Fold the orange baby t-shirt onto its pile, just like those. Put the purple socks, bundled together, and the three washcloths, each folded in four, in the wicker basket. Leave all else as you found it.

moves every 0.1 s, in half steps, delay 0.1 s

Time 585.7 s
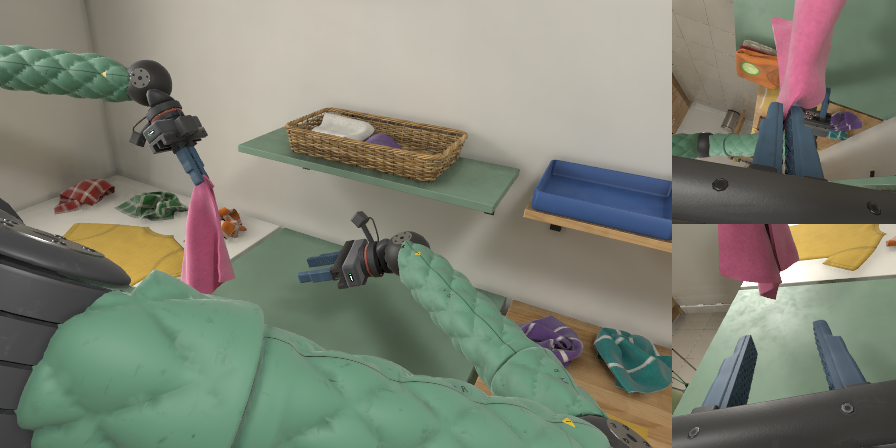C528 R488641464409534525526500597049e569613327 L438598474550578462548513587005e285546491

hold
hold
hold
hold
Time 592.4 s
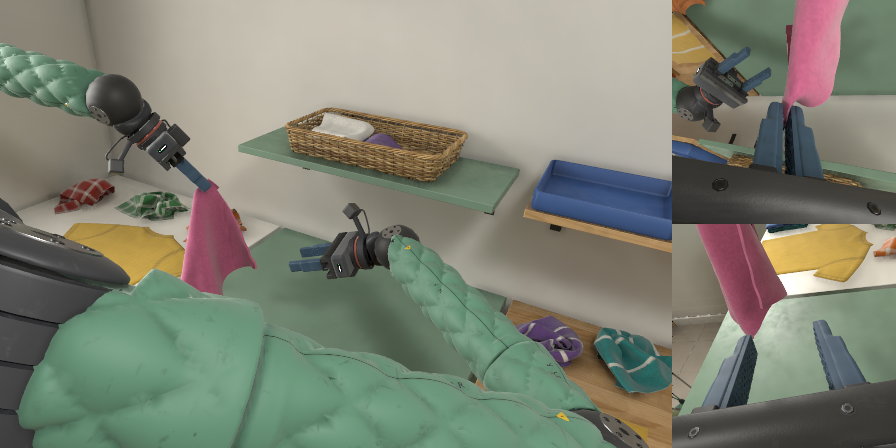C528 R484637468410533530532500595049e568613330 L442598468562577514460515591004e287538491

R493494504501502502500 L503496492500478500500
R493494504 L501496493500478500500
R492494502 L504496494501476502500e535496516
R492494502 L504498494501476502500
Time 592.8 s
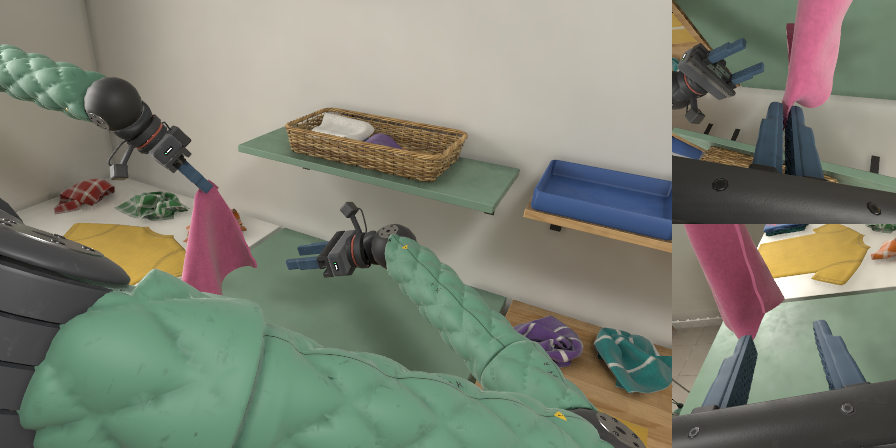C528 R482637469411532531533501594049e568613330 L442598467559577523446516583004e291539493

R493494504500502500500 L503498492501476502500
R493492504 L503496492501478502500
R490492503 L501496493501478502500e539492514
R491494505 L501498493501476502500
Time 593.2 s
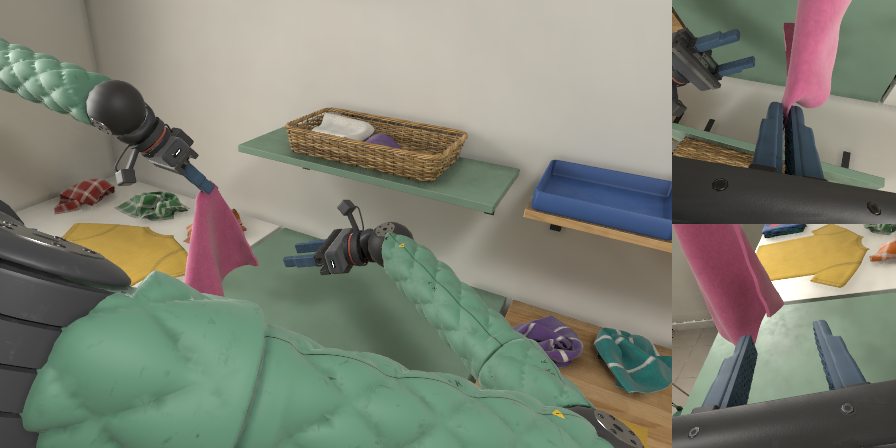C528 R481636470411532532534501594049e568614332 L443598466552578534431515571004e301537497

R491494505 L501498493503476501500
R493494504501502502500 L503498492503476501500
R493494504 L502496495503478501500
R492494502 L502496495503482501500
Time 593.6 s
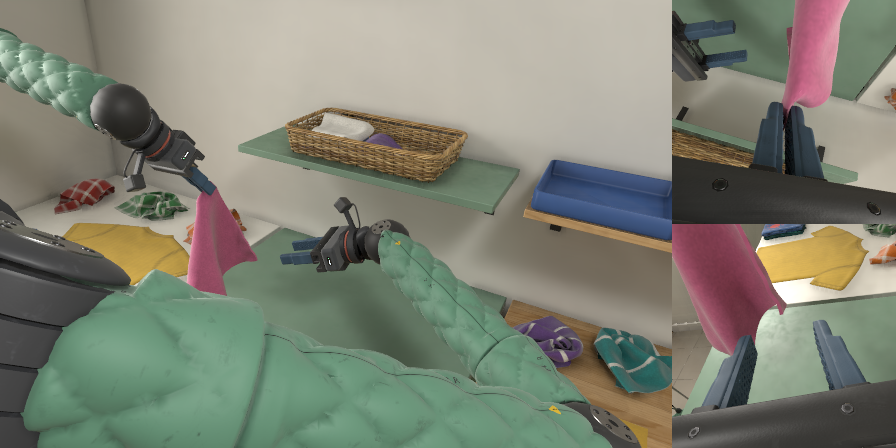C528 R479635471411531532534501594049e567614333 L444598465546578542421514560004e308537499

R494494501 L502498495500486500500
R496496500 L499498494500490500500
hold
hold
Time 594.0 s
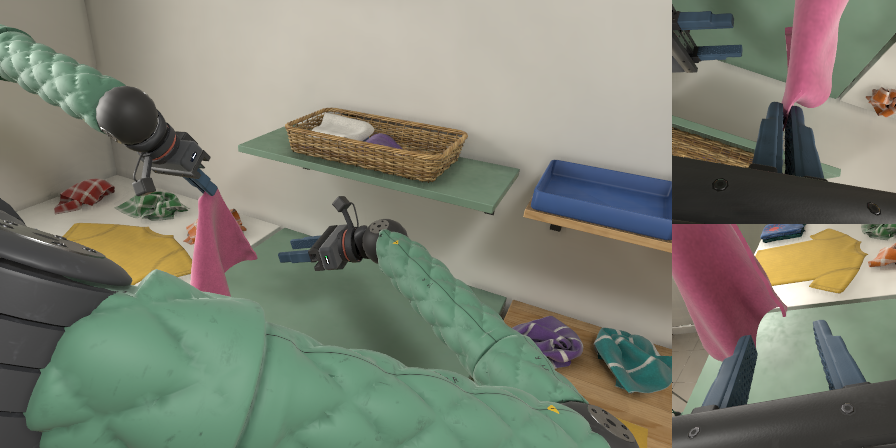C528 R478635472411531533535501594049e567614334 L444598464541578548415513551004e314536500

hold
hold
hold
hold
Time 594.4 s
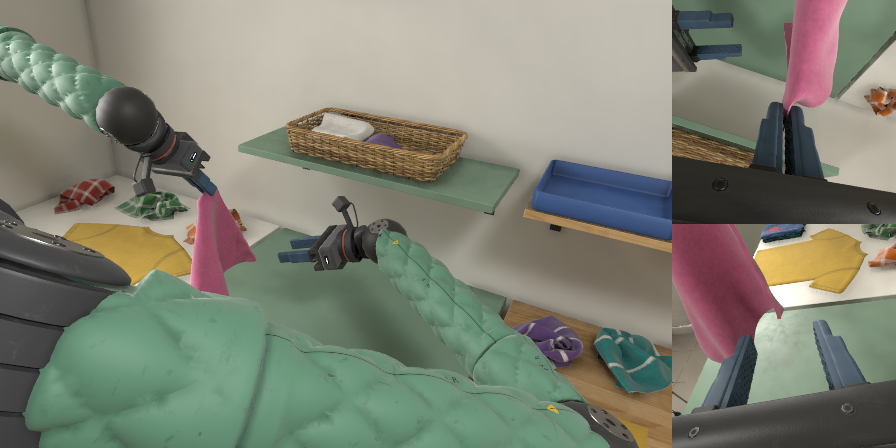C528 R478635472411531533535501594049e567614334 L444598464541578548415513551004e314536500

L499498498500498500500
Le507498501
hold
hold
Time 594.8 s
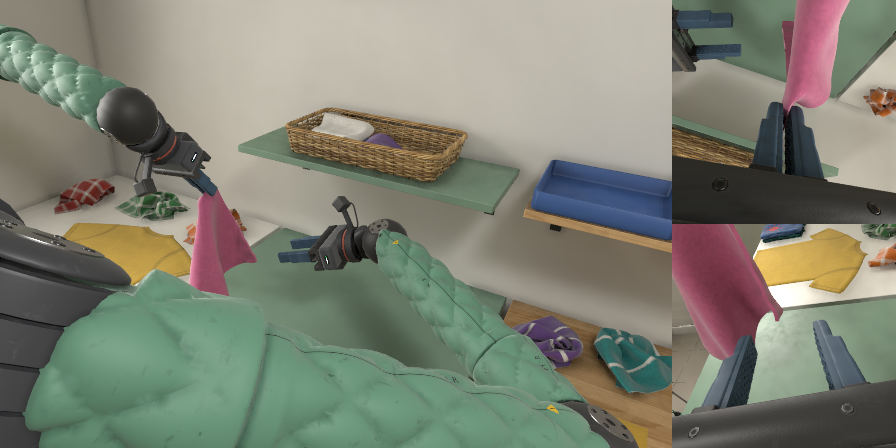C528 R478635472411531533535501594049e567614334 L444598464541578548415513551004e315535500

hold
hold
hold
hold
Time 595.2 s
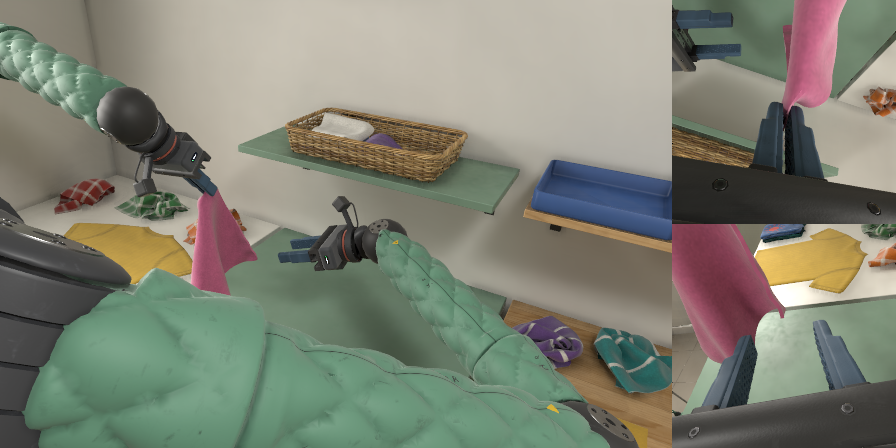C528 R478635472411531533535501594049e567614334 L444598464541578548415513551004e315535500

hold
hold
hold
hold
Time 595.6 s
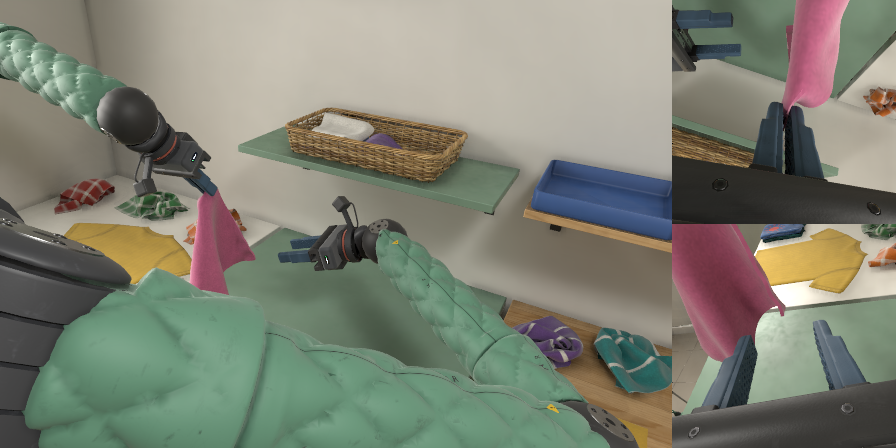C528 R478635472411531533535501594049e567614334 L444598464541578548415513551004e315535500

hold
hold
hold
hold
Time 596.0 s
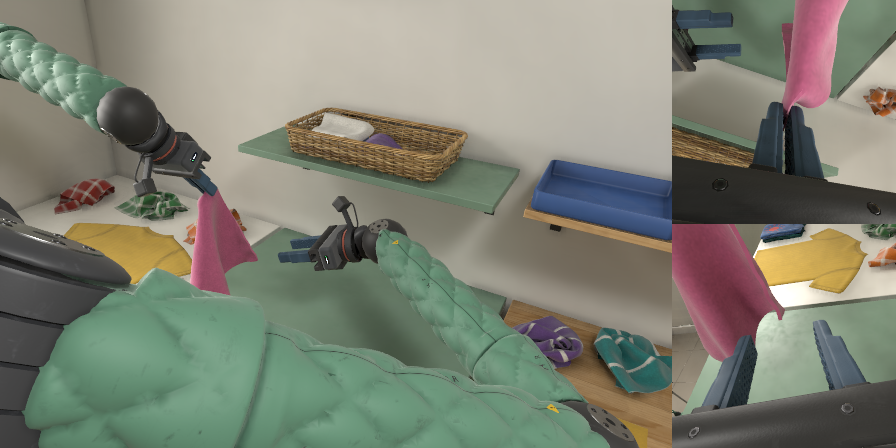C528 R478635472411531533535501594049e567614334 L444598464541578548415513551004e315535500

hold
hold
hold
hold
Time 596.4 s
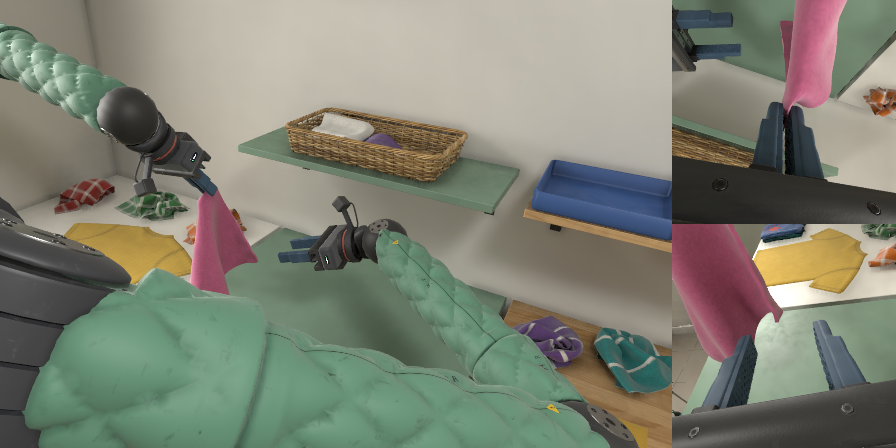C528 R478635472411531533535501594049e567614334 L444598464541578548415513551004e315535500

hold
hold
hold
hold
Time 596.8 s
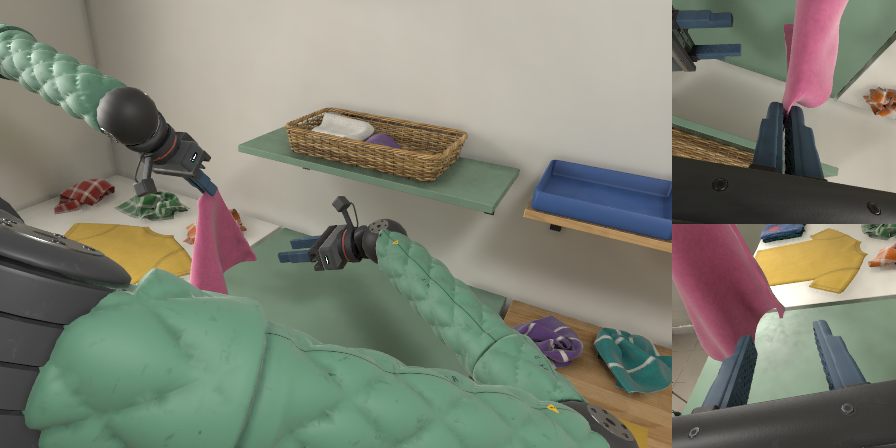C528 R478635472411531533535501594049e567614334 L444598464541578548415513551004e315535500

hold
hold
hold
hold
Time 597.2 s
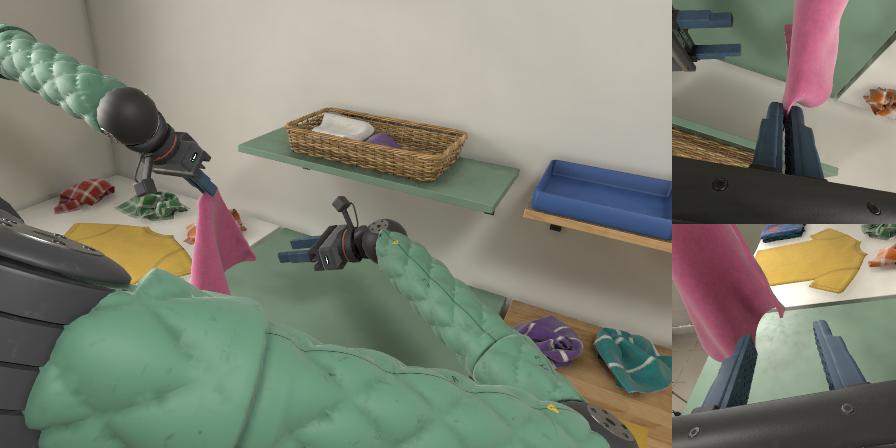C528 R478635472411531533535501594049e567614334 L444598464541578548415513551004e315535500

hold
R493498499
R489500501502500499497
R483502502
R479504502500500500500
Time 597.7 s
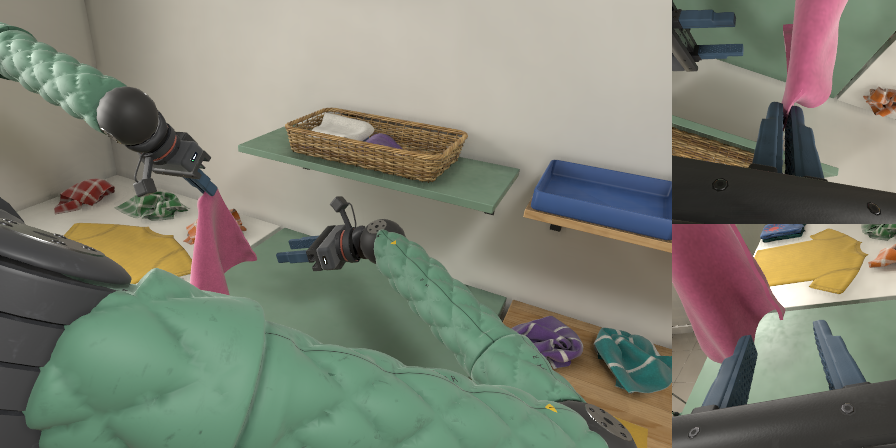C528 R477635472411531533535500594049e567614334 L444598464541578548415513551004e315535500

R473506505500500500497
R471508506500500500495e490508525
R471508504
R471508506500500500497
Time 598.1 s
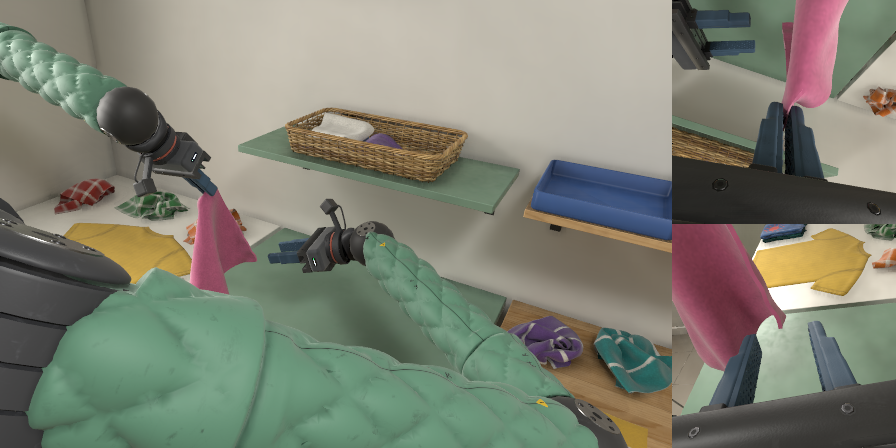C528 R472637474411531533535500594041e565616337 L444598464541578548415513551004e315535500

R471508506
R471508506
R471506506
R472506507500500500495
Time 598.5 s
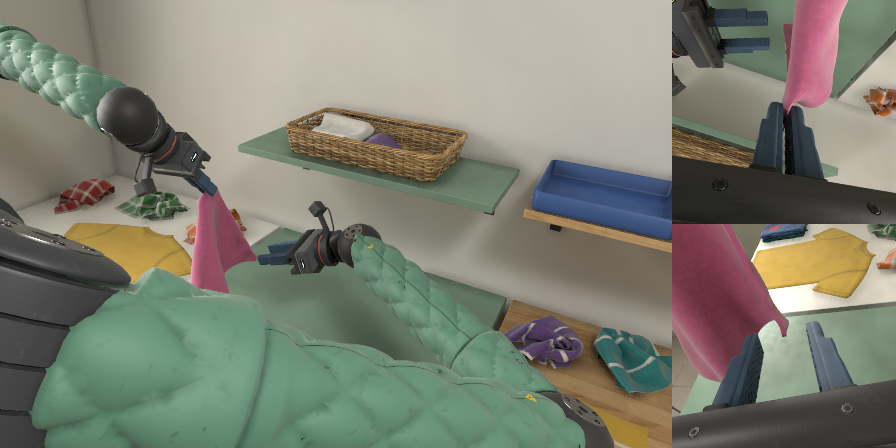C528 R465640475411531533534500594038e563618341 L444598464541578548415513551004e315535500

R472506507
R472506507
R474506506
R479506506499500498497
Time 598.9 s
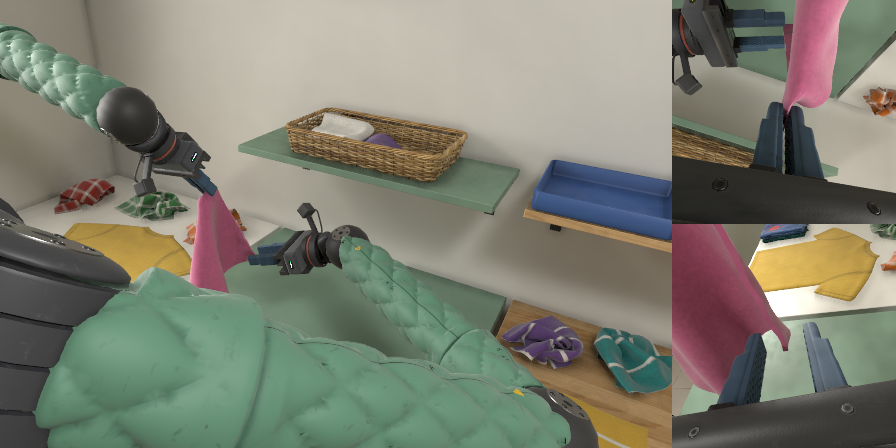C528 R460641477411531533534500594033e561620344 L444598464541578548415513551004e315535500

R484504504
R487500502
hold
R497498499
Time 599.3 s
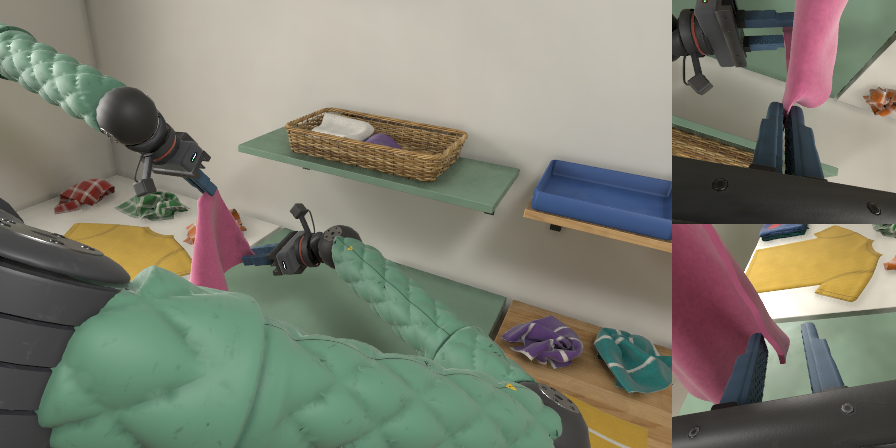C528 R457642478411531532534501594030e560620346 L444598464541578548415513551004e315535500

hold
hold
R499496498500502500470
hold
hold
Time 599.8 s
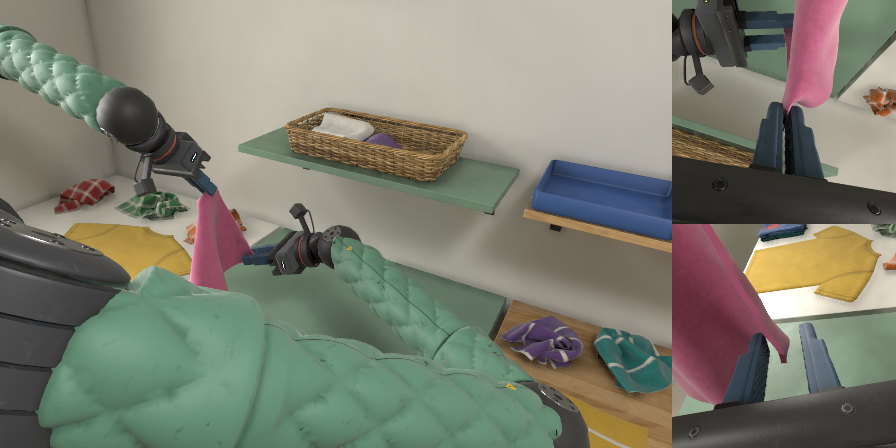C528 R457642479411531533535501594016e560620346 L444598464541578548415513551004e315535500

hold
hold
hold
hold
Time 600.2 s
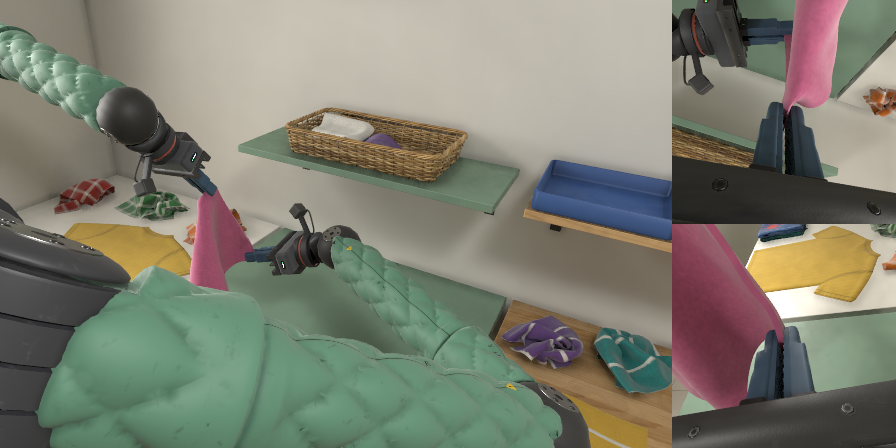C528 R457642479411531533535501594003e560620346 L444598464541578548415513551004e315535500

hold
hold
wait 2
R503496496501500497500 L498500501
R509494495498500492500 L497502504500498500500
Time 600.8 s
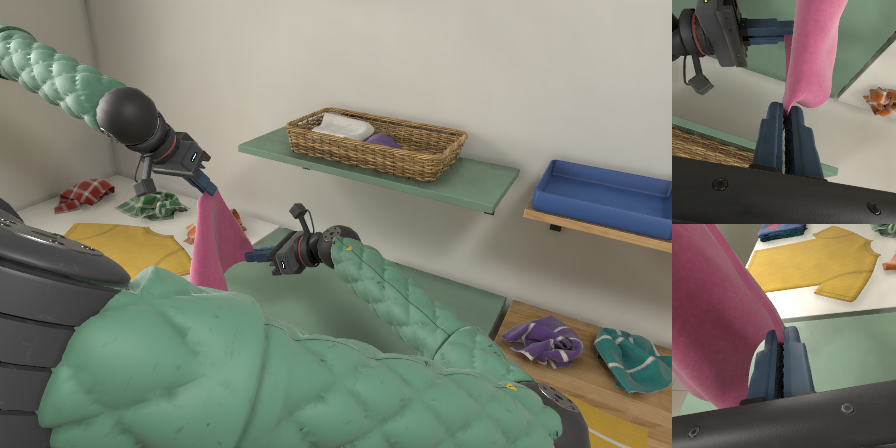C528 R457642478411532533535500594003e561619346 L444599465541578548415513551004e315536500

R515490494497500486500 L496506506
R517488494497498481500 L495508507498496501500
R522486491495498478500 L494512510499494503500
R525484492494500476500 L493514513499494503500
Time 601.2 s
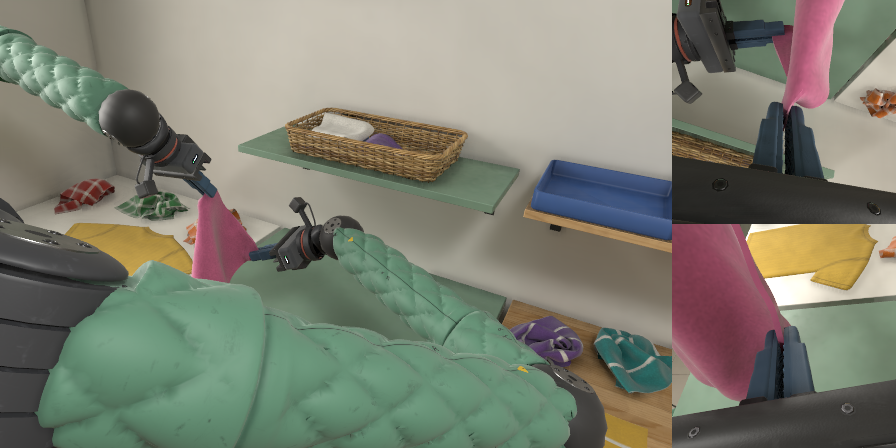C528 R461641477416544532535498594003e565610347 L443601467539578548413513548004e314537500

R527484491494500474500e522436520 L494516514500494500500
R524484490494500474500 L494516514500494500500
R525482492494500474500 L496514513499494503500
R525482492494498474500 L495514512499494503500
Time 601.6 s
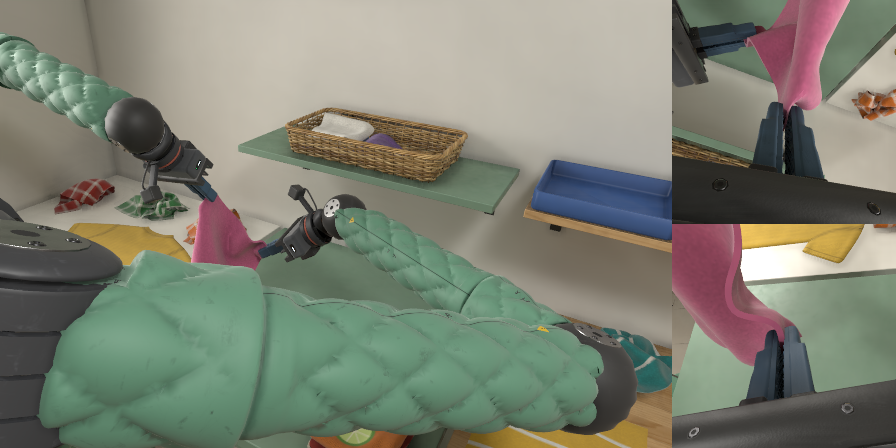C528 R467638476425560530534497594003e570597349 L443605470536579549411512545004e313540500

R524482490494498474500 L497514511501494502500e502508504
R522484491493498472500 L497516513500494500500e505508502
R523482493494500474500 L497514513499494503500
R520482492494500474500 L497514511499494503500
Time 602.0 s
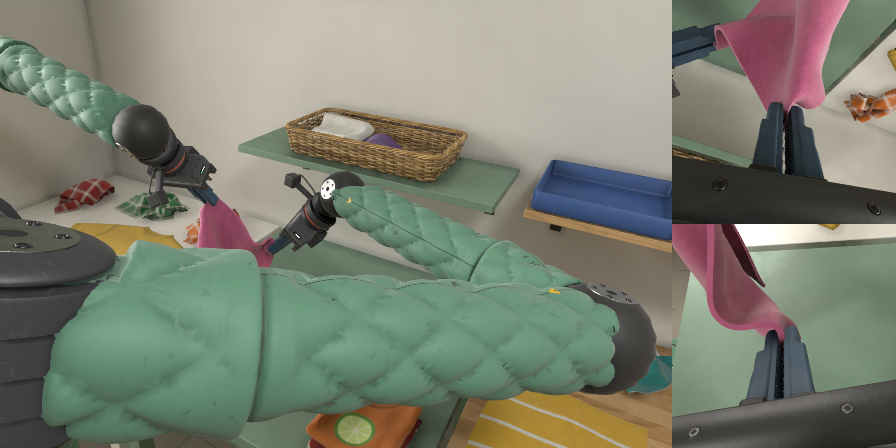C528 R472635474438574526533495594003e572585353 L442608473533580551410511541004e314541500

R520482492494498474500 L498516510499494503500
R520480492494498474500 L498514510501494502500
R520480492492498475500 L498514510501494502500
R522482491492498475500 L498516510501494502500
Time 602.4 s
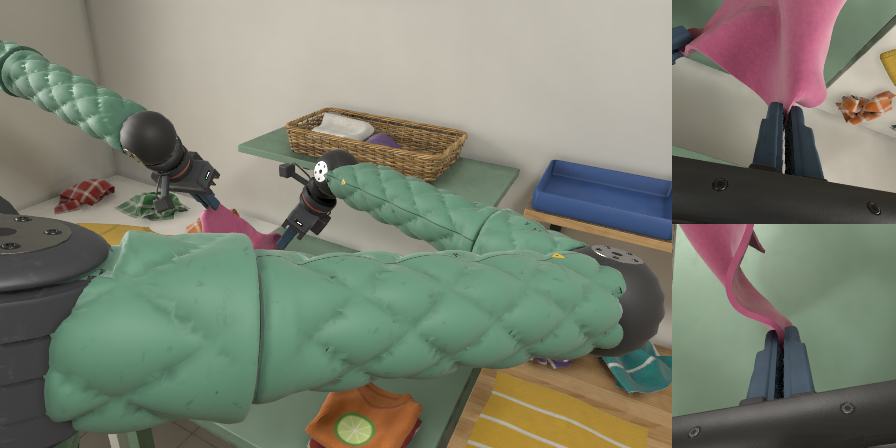C528 R476632473450584522531494595003e573578355 L442612476530580552408510538004e314542501

R521480494494498474500 L498516510499494503500
R520480492494500474500 L498516510499494503500
R520480490493500472500 L499516512499494503500
R520478492494498474500 L501516511501494502500e509508504
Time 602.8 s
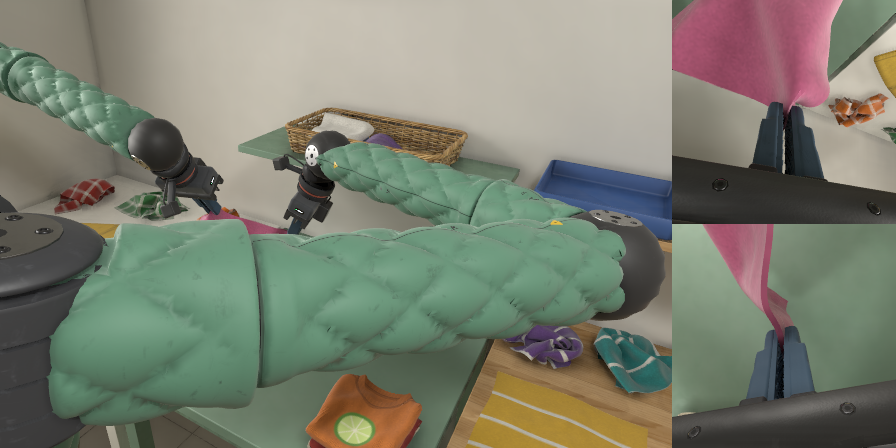C528 R482628472469594516529494595003e572567361 L442617479526581552406508533004e316545501

R519480493492498475500e488460533 L500516509501494502500e511506503
R519480493492498475500 L500516509
R517478494493498477500 L502512508501496502500
R514484493494498480500 L501512506501494502500
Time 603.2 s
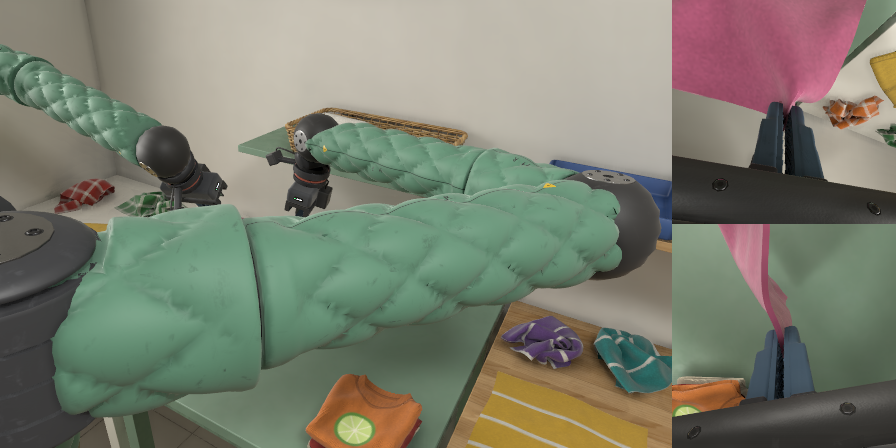C528 R486624471486599510527494596003e571559366 L442620481523581553405507530004e318546502

R511486495496500484500 L500508504
R508490494496500488500 L500504500
L499500498
hold
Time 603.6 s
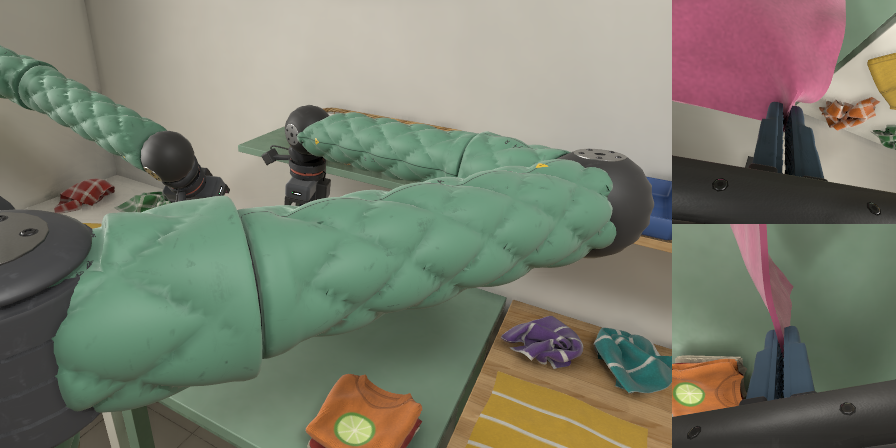C528 R488622470495600507526494596003e570555368 L442622482522581554404507529004e318547502

L501498497498498501500
hold
hold
hold
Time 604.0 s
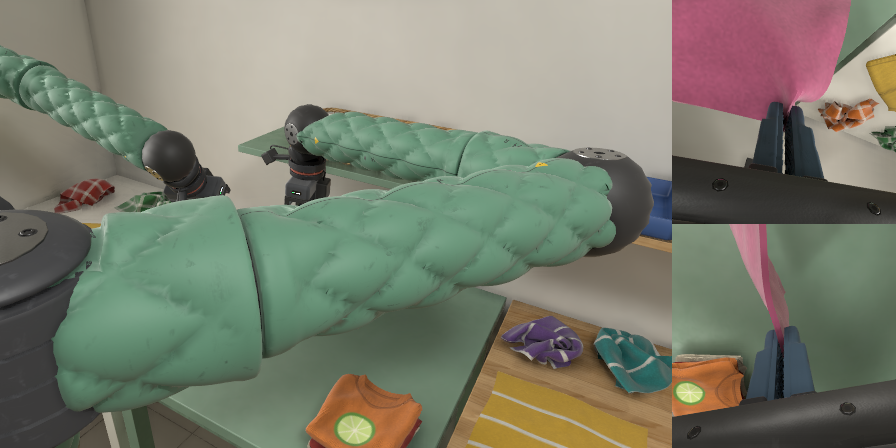C528 R488622470495600507526494596003e569555368 L442622482521582553404507528004e319547502

hold
hold
hold
hold
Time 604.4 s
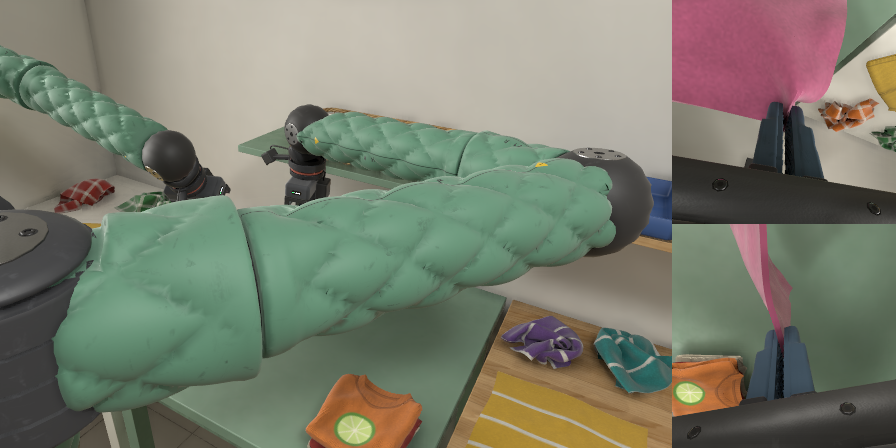C528 R488622470495600507526494596003e569555368 L442622482521582553404507528004e319547502

hold
hold
hold
hold
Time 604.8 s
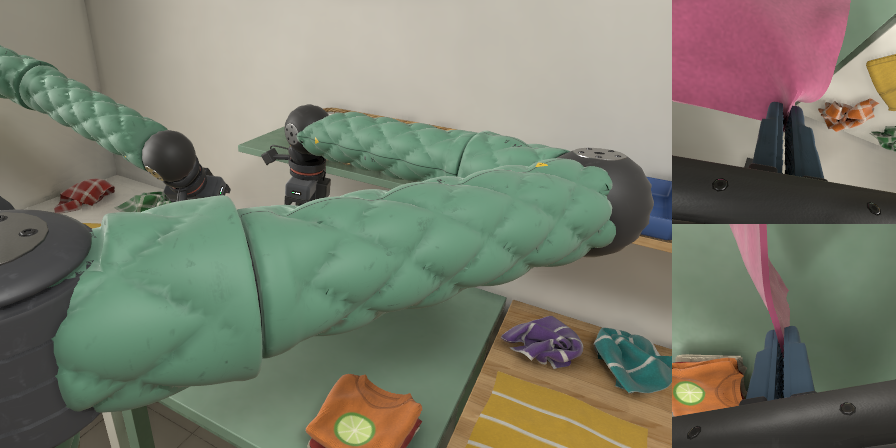C528 R488622470495600507526494596003e569555368 L442622482521582553404507528004e319547502

hold
hold
hold
hold
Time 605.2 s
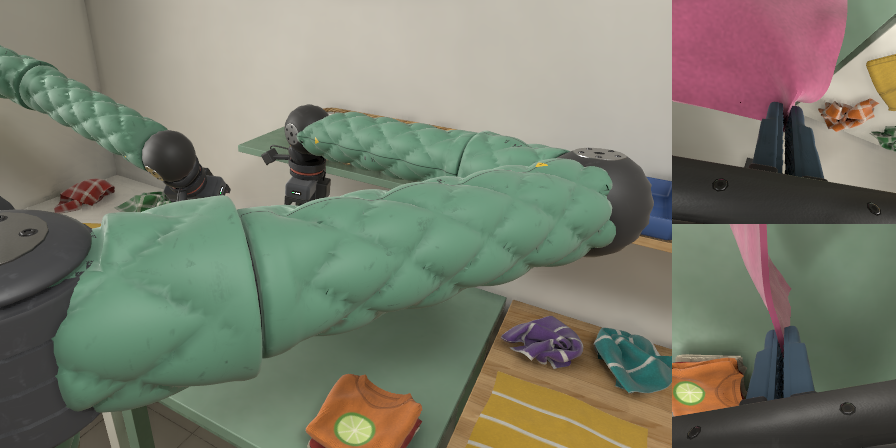C528 R488622470495600507526494596003e569555368 L442622482521582553404507528004e319547502

hold
hold
hold
hold
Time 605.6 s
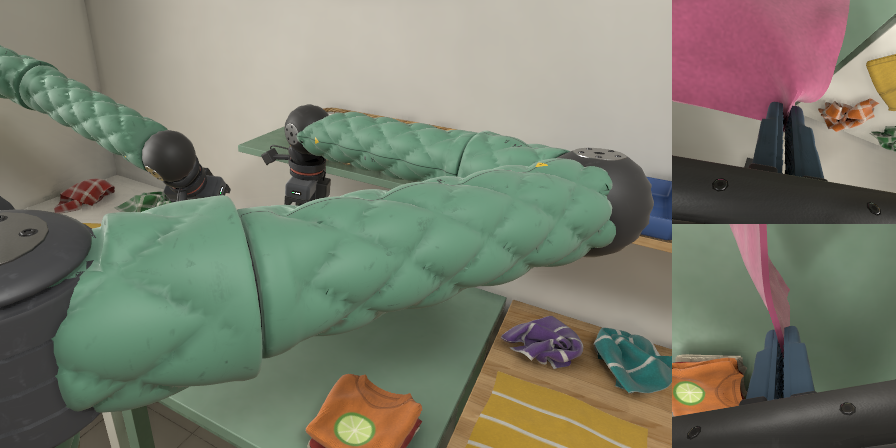C528 R488622470495600507526494596003e569555368 L442622482521582553404507528004e319547502

hold
hold
hold
hold
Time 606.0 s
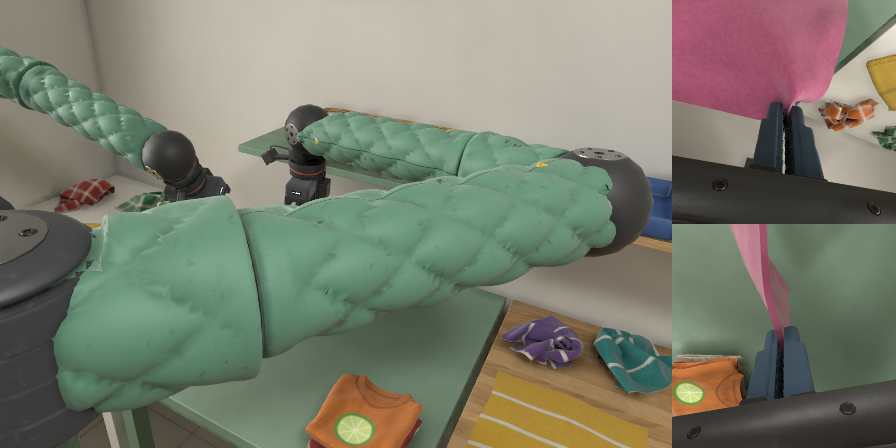C528 R488622470495600507526494596003e569555368 L442622482521582553404507528004e319547502

hold
R501502502 L499502503
R501508506502500499500 L502508508
R502516513 L503516514
R503522514504500498500 L505522518503500501500
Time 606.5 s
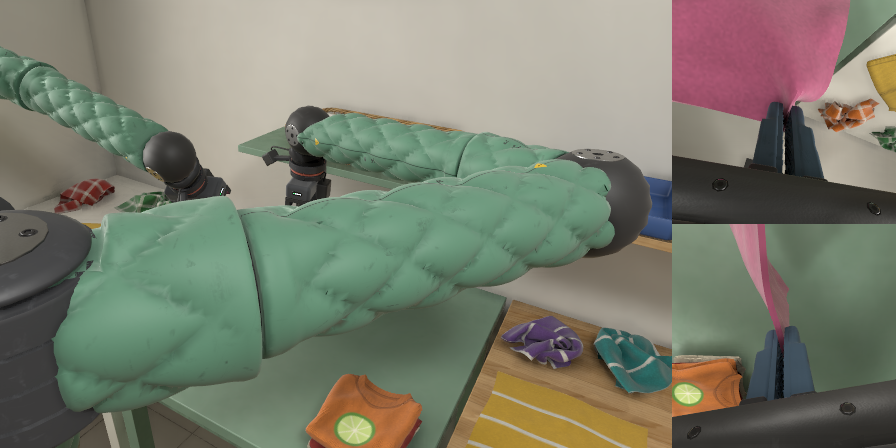C528 R488623471495600508526494596003e569556368 L443623483521582553404507528004e319548502

R505528513 L505530518e506518504
R505530511504500500500 L503532514e508516503
R503532505 L503532510500500500500
R501532502 L502530504
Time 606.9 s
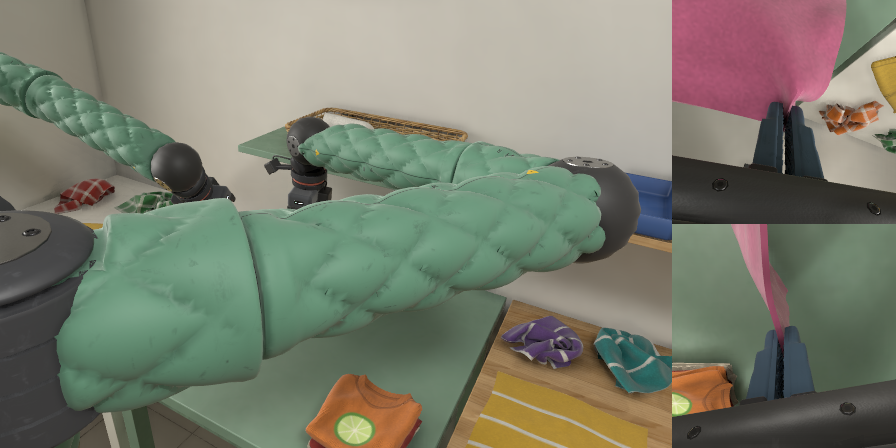C528 R489631475495599510526492596003e568560370 L444631488521581554404506528004e319552502

R499530498502500499500 L499530498
R498528492 L498530492498500501500
R496530484 L496532484e513520503
R494530476 L494528479496500500500e513518500
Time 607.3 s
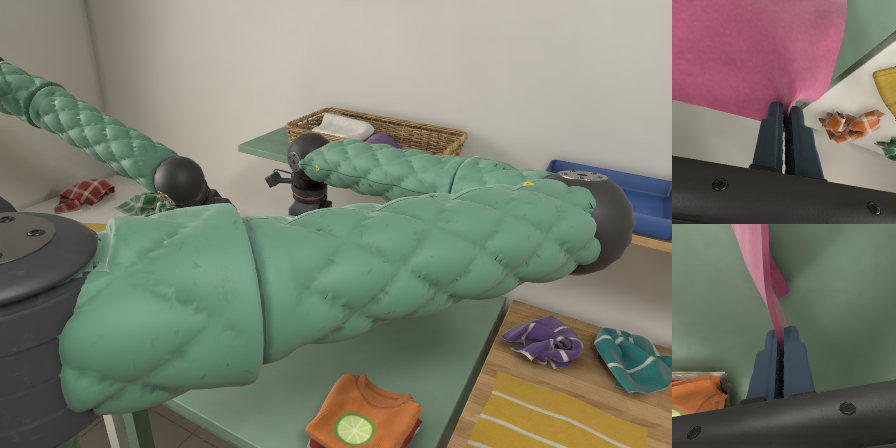C528 R489638474495599510526491596003e568564370 L444638488521582553404506529004e320556502

R492528471 L492528471494500501500e512516501
R491526469e500514496 L492528466492500502500e508520503
R492528466 L491528464493500504500
R490526467 L490526467493500504500
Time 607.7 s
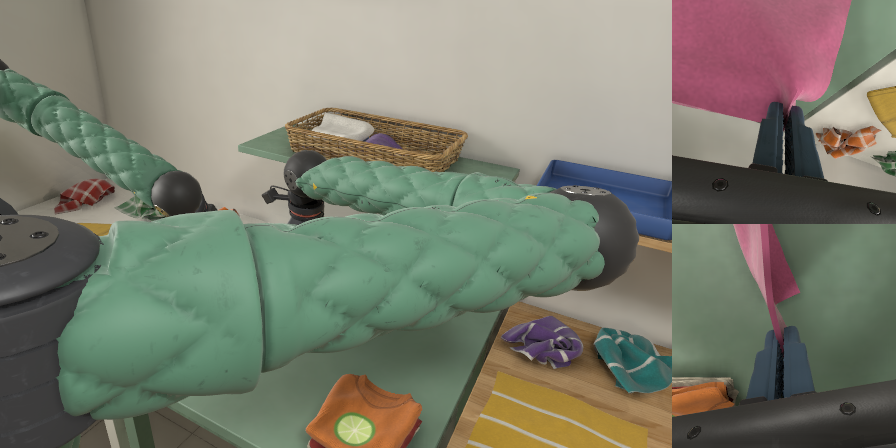C528 R487644469495599510526491596003e569566368 L442644483521584550404507529004e321559502

R491530469 L491528469492500502500
R493526470 L492528471494500501500
R493526468498500501500 L492526471494500501500
R491524469496500500500 L491524469493500504500e512516501
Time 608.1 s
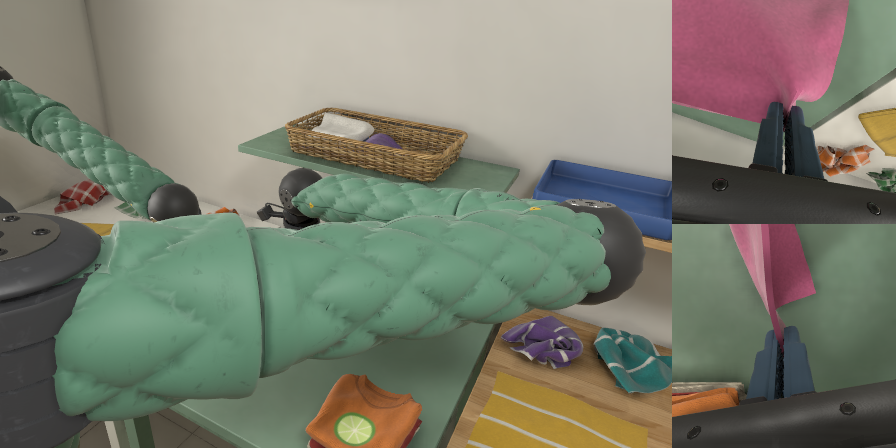C528 R486650463495599510526491596003e570569364 L440650477520587546404507528004e322563502

R491524469496498500500 L491524469493500504500e512516501
R491524469496498502500 L491524469492500502500e511516499
R491524469495500503500 L493524468492498502500e509520500
R491522469494500501500 L492522466492500502500e511518499
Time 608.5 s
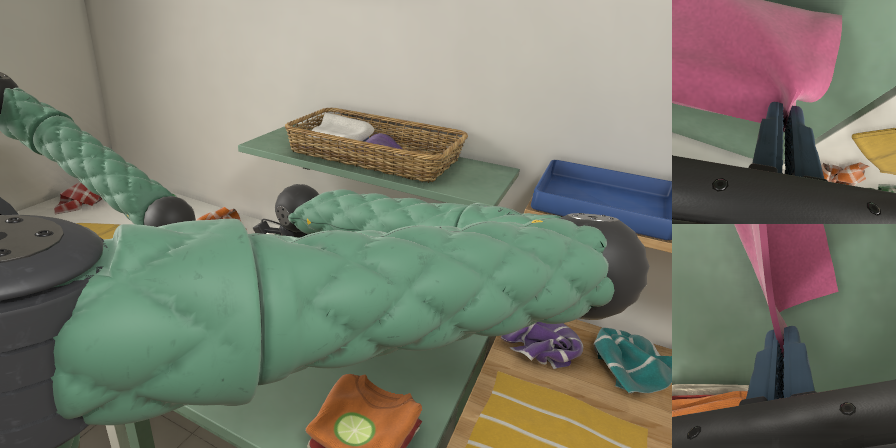C528 R484656456494600507526495596003e571573362 L438656470518590540404507528004e323567502

R493522468494500501500 L491522469495500503500
R493516472496500500500 L492516475495500503500
R494512479496500502500 L494512479495500503500
R495506487 L494508485496500500500
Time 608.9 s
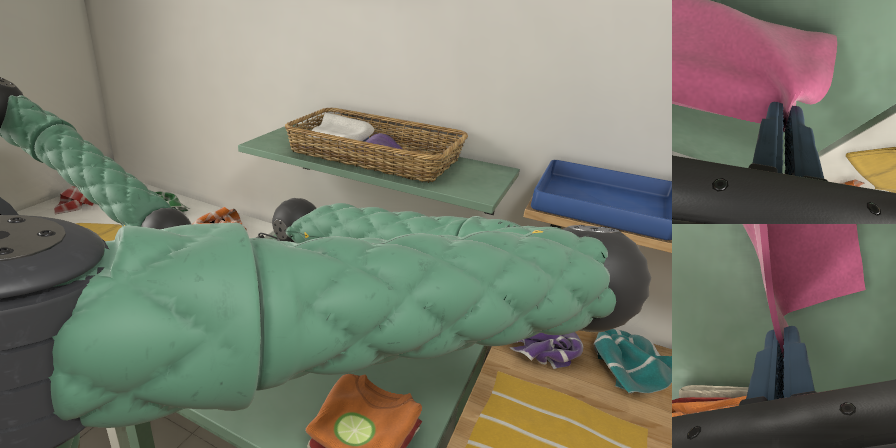C528 R482661450494600503526499597003e571575361 L437661464516592536404506528004e324570502

R497502490498500501500 L497504490
hold
R499498498
hold
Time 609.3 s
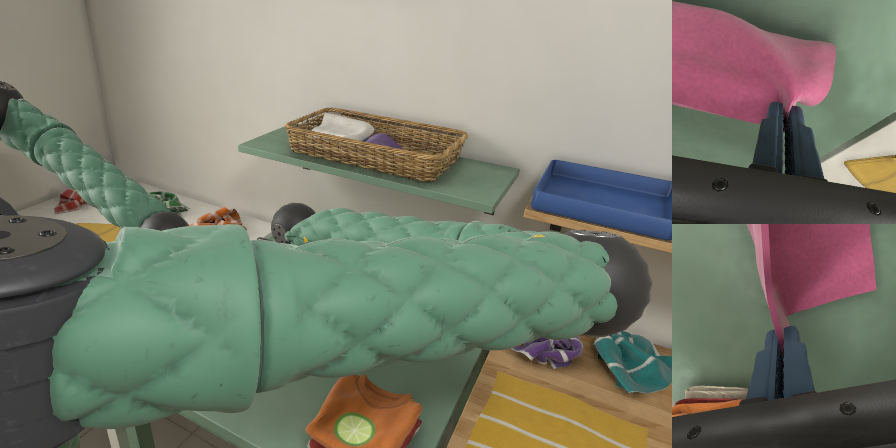C528 R482662448493600502526500596003e571576360 L437662462517592535404507528004e324571502

hold
R501498502497498499500 L500498500498498501500
R501500506496498500500 L499502503496498502500
R502504513492498502500 L501506506494498501500
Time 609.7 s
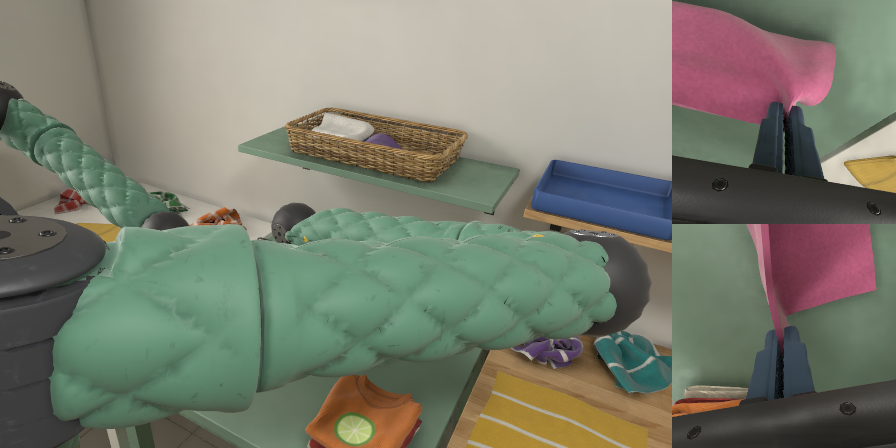C528 R482662449493600501526501597003e571576361 L437662463516593534404507527004e324571502

R504508516488498504500 L502508508489498501500
R504510521487496505500 L502510513487498502500
R505510522487496505500 L502512513487498502500
R506512521486496503500e480506540 L503514514488496504500e498500501
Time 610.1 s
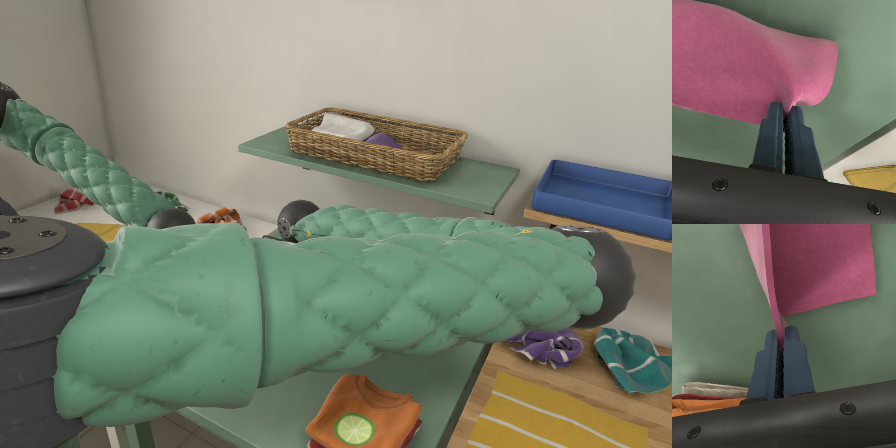C528 R483665453490599492523510597003e568577366 L437665465515595527404508525004e322572502

R504514521486496503500 L503514514487496502500e504498500
R504514521486496503500 L503514514489496501500
R506516520486496503500 L503516514489498501500
R506516520487496505500 L501518515490496503500
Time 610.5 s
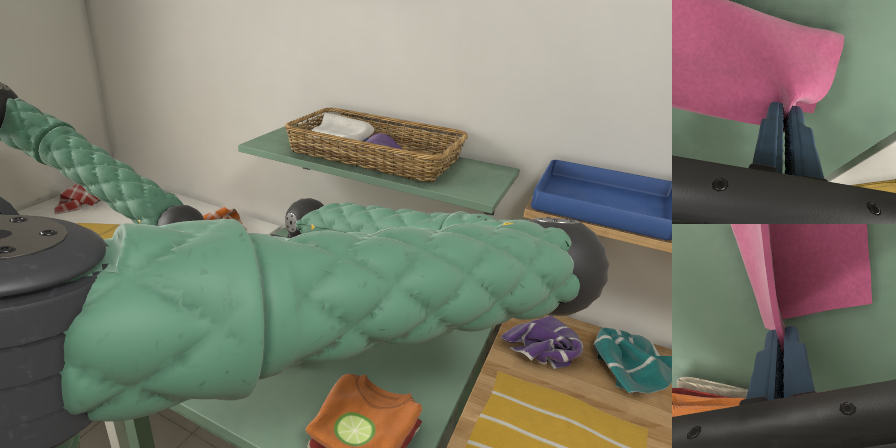C528 R484668458488598481520521596003e564578373 L438669469513597519403508523004e321572501

R505518518487496505500 L502518517490496503500
R505520518487496502500 L504520516490496503500
R505520518487496502500 L503520514490498503500
R503520519486496503500 L503520514490496503500
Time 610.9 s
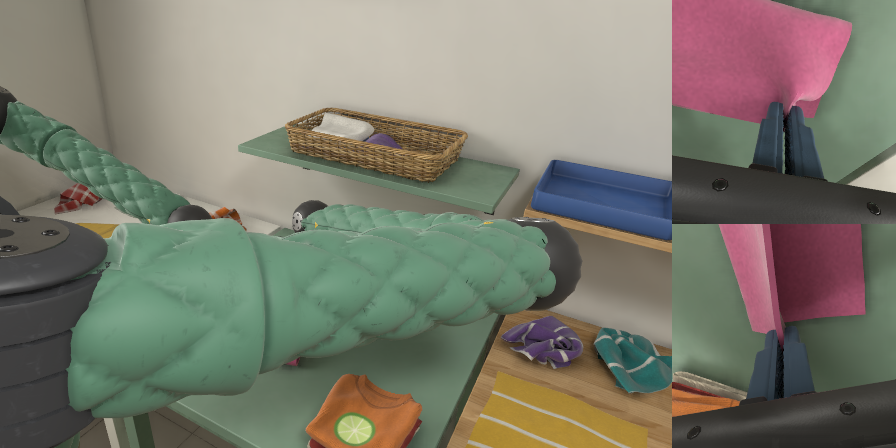C528 R485673463487595471517531594003e560582380 L439673473510599512402508520004e321574501

R504520516487496505500 L503520514490496503500
R503522514487496502500 L504520512489496501500
R505522513487496502500 L503520510490498503500
R502522513487496502500 L500522509490498503500e516510501
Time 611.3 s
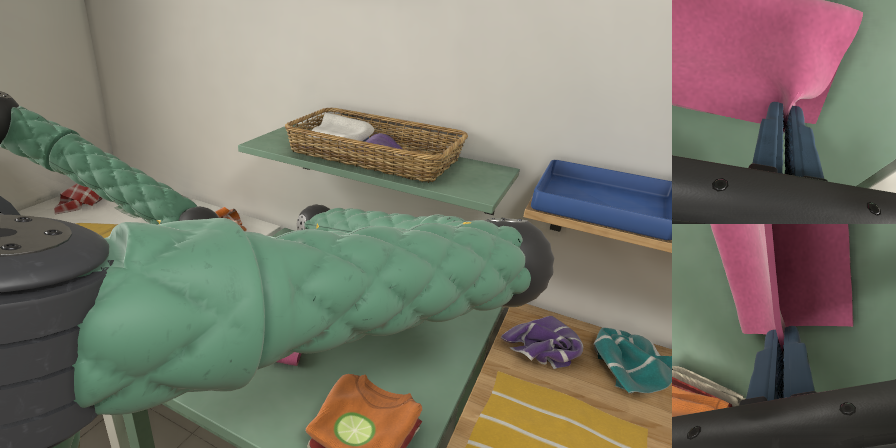C528 R486678467485591461514541590003e555585386 L439678476508600504402508517004e321576501

R504522512486496503500 L503524510490496503500
R503522510487496502500 L504520507492496502500
R504518507489498501500 L503516505492498502500
R503514505491498500500 L502512504
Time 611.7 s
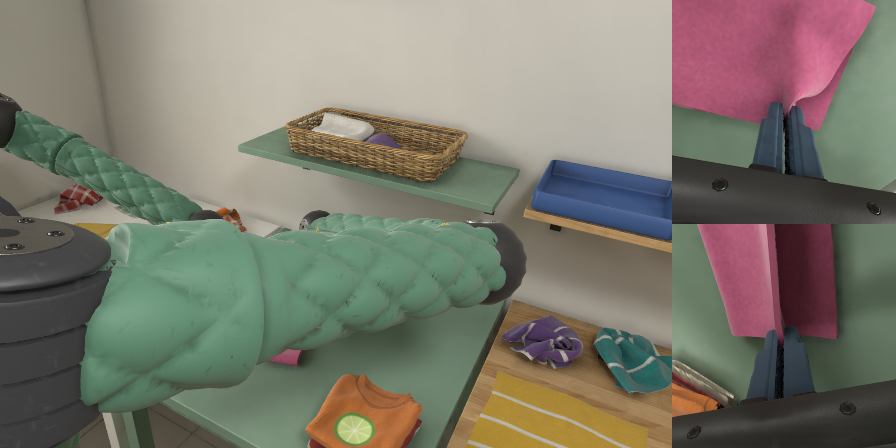C528 R487683470485587452510549586003e549589391 L440683478507600497401507514004e322578501

R504508503 L501508502496500502500
hold
hold
R499498498498500501500
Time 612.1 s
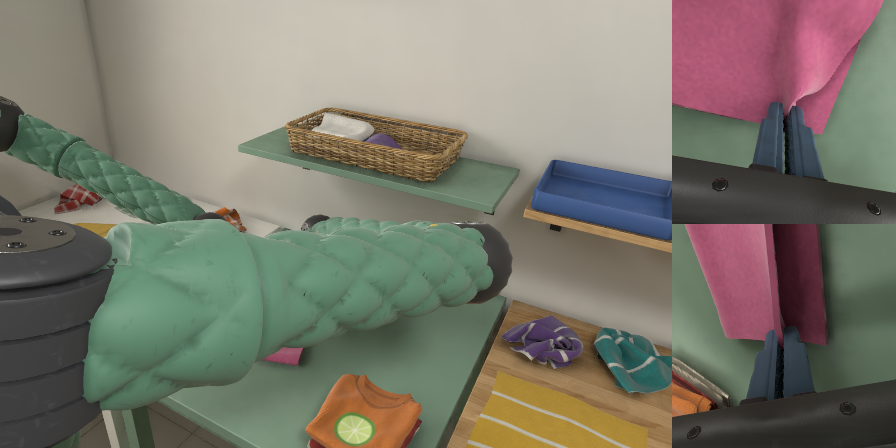C528 R487685471485585450510552585003e548590393 L440685479506600495401506514004e323579501

R499498498
hold
hold
hold
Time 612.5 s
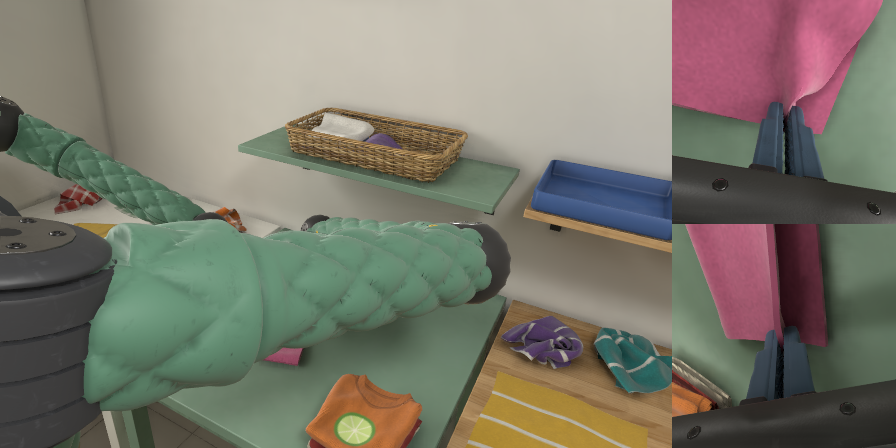C528 R487685471485585449510553584003e547590393 L440685479506600495401506514004e323579501

R503496496
hold
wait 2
R501498497500500500517 L501498497500500500536
hold
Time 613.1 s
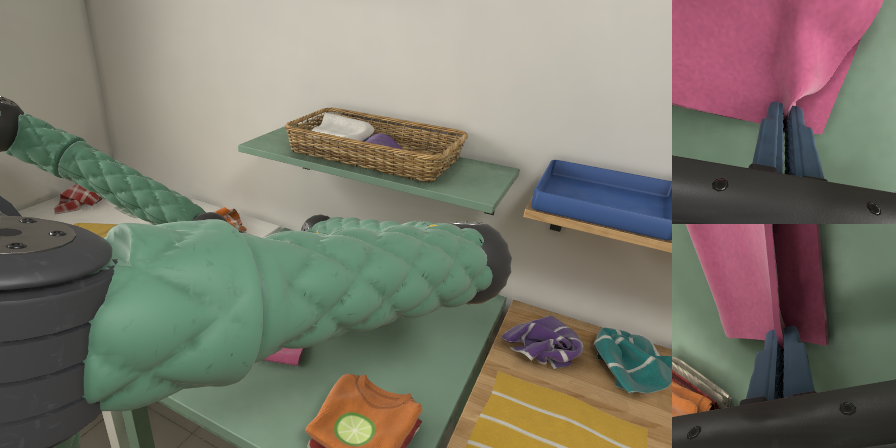C528 R487685471485585449510553584003e548590393 L440685479506600495401506514004e323579501

hold
hold
hold
hold
